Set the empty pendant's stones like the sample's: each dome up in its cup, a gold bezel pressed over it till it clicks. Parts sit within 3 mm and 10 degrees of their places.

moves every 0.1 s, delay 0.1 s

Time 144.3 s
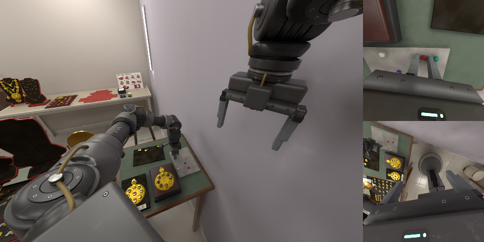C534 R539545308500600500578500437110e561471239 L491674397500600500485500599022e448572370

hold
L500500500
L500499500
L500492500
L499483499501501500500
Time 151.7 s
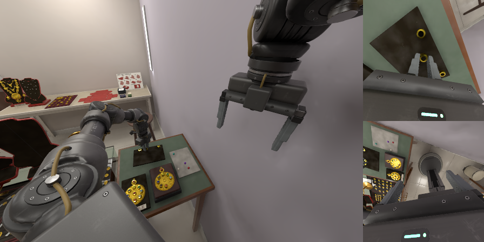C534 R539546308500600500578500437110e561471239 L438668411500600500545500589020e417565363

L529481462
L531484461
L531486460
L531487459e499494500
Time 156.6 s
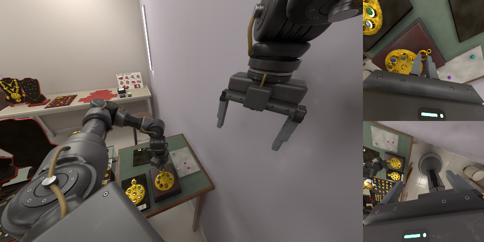C534 R539545307500600500578500437110e561471238 L473661365500600500546500589013e420562364

L521473504500497500500
L536475511500495501500
L545484515500494501500
L546505515500494500500e547501512
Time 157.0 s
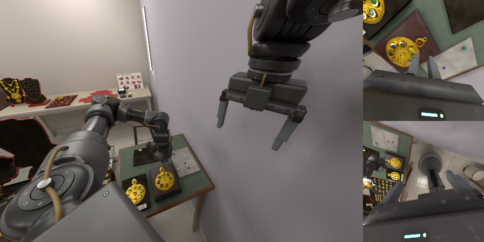C534 R539545308500600500578500437110e561471239 L481651368500600500542500591022e426558368

L540526512500494500500e542512508
L525540507500494500500e532521504
L513544503500495500500
L504536501500496499500
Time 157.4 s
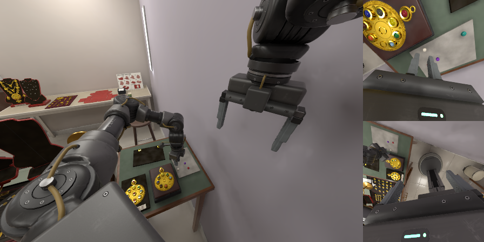C534 R539546308500600500578500437110e560471239 L497659372500600500533500594022e443563370

L500525501501497499500
L499512501
hold
L500500500500500500500
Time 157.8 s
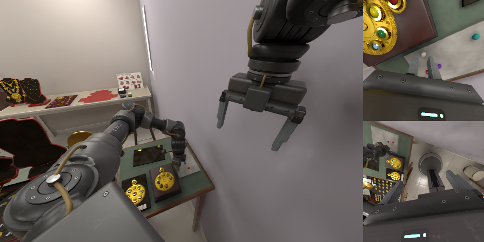C534 R539546308500600500578500437110e561471239 L499670373500600500529500596022e447569370

hold
hold
hold
hold
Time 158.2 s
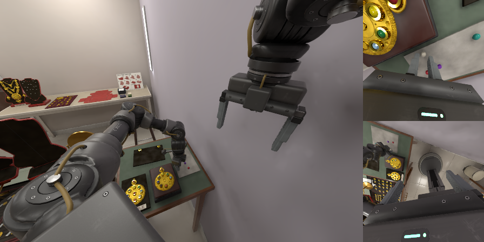C534 R539546308500600500578500437110e561471239 L498670373500600500529500596022e446569370

L499500499
hold
hold
L500500500
hold
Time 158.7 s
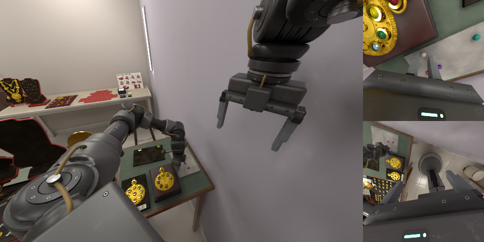C534 R539546308500600500578500437110e561471239 L498670373500600500529500596022e446570370

hold
L500506500
L500511500
L500511500
L500507500
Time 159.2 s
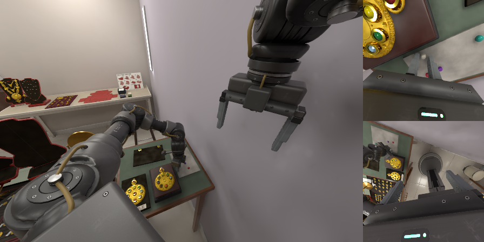C534 R539546308500600500578500437110e561471239 L498673373500600500529500596022e447571370

hold
hold
L500500499500500500478
hold
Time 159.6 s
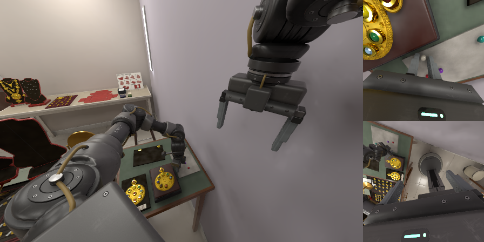C534 R539546308500600500578500437110e561471239 L498674373500600500529500596022e447572370

L500500500
hold
L500498500
L500492500
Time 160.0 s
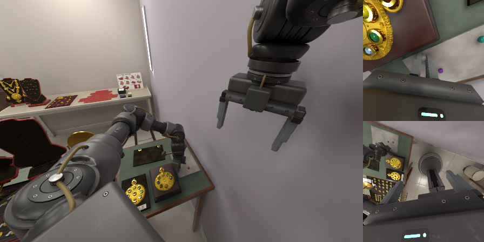C534 R539546308500600500578500437110e561471239 L498674373500600500529500596012e447572370

L500484500500501500500
L500479499500508500500
L500476498500515500500
L500472498500518500500
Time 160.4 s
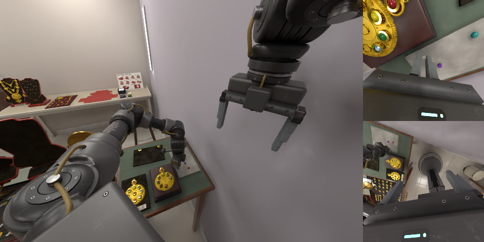C534 R539546308500600500578500437110e561471239 L498668373500600500536500593012e445569370

L499468496500519500500e497477502
L498467494500519500500
L496467492500518501500
L496467489500519501500
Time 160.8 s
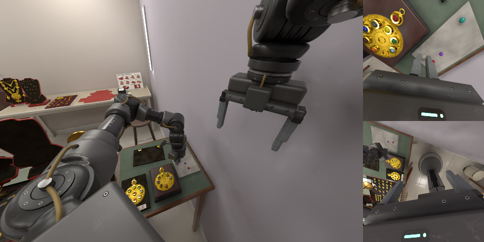C534 R539546308500600500578500437110e561471239 L497655371501600500560499580012e443560371

L495468487500519500500e494475498
L494471484499518500500e494474498
L493473481499518500500e494478497
L491478477500519500500e493482497
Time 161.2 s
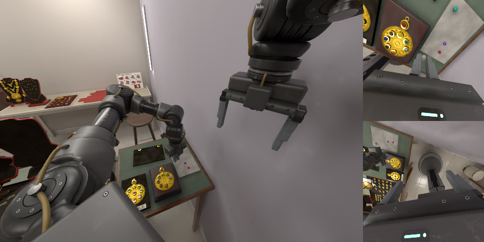C534 R539545308500600500578500437110e561472239 L495641365500600500579500561012e440550370

L489485473500519500500e494482497
L488495471500519501500e496489499
L489506471499519501500e501500500
L491517475499518500500
